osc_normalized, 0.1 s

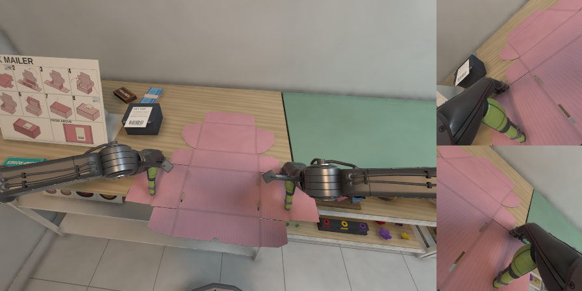R 440 -156 16, -4 1 -100, 100 1 -4, 96, tips 15 -12 123, 21 105 125, 4 105 125, -13 107 122, -28 104 102. L 439 244 16, -4 -1 -100, -100 -1 4, 96, tips 15 12 123, 21 -105 124, 4 -106 125, -13 -107 122, -28 -104 102. Base. Head 7 48. Camera 99 10 570, 66 8 -75, 12 -99 0

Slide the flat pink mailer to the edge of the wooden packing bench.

[0.000, 0.000, 0.000, 0.000, 0.000, 0.000, -1.00, 0.000, 0.000, 0.000, 0.001, 0.006, -0.001, 0.006, 0.000, 0.005, 0.000, 0.000, 0.000, 0.000, 0.000, 0.000, 0.000, 0.000, 0.000, 0.000, 0.000, 0.000, -1.00, 0.000, 0.000, 0.000, 0.000, 0.000, 0.000, -0.003, 0.000, 0.006, 0.000, 0.000, 0.000, 0.000, 0.000, 0.000, 0.000, 0.000, 0.000, 0.000, 0.000]
